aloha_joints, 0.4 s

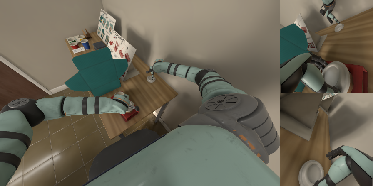R joints 38 58 -49 76 51 -57 74, 552 -416 864, 0 -1 -100, 93 -36 1, 81, tips 13 -8 104, 17 85 106, 3 86 105. L joints 77 15 -94 103 58 -87 119, 355 -101 911, -3 1 -100, -91 41 3, 58, tips 12 0 104, 18 -72 105, 3 -70 104. Torso joints 337. Base. Head -28 54. Camera 76 -36 1456, 49 -27 -83, -47 -88 2
[1.338, 0.261, -1.634, 1.796, 1.008, -1.512, 2.078, 0.72, 0.012, 0.000, 0.104, 0.018, -0.072, 0.105, 0.003, -0.070, 0.104, 0.656, 1.005, -0.860, 1.326, 0.893, -0.995, 1.288, 1.00, 0.013, -0.008, 0.104, 0.017, 0.085, 0.106, 0.003, 0.086, 0.105, 0.337, 0.000, 0.000, 0.000, -0.488, 0.941]

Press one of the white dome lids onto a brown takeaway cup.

[1.304, 0.249, -1.684, 1.795, 0.878, -1.511, 2.142, 0.54, 0.013, -0.014, 0.105, 0.017, -0.063, 0.105, 0.003, -0.068, 0.105, 0.661, 0.996, -0.863, 1.306, 0.896, -0.986, 1.275, 1.00, 0.013, -0.008, 0.105, 0.017, 0.087, 0.105, 0.003, 0.086, 0.105, 0.338, 0.000, 0.000, 0.000, -0.486, 0.941]
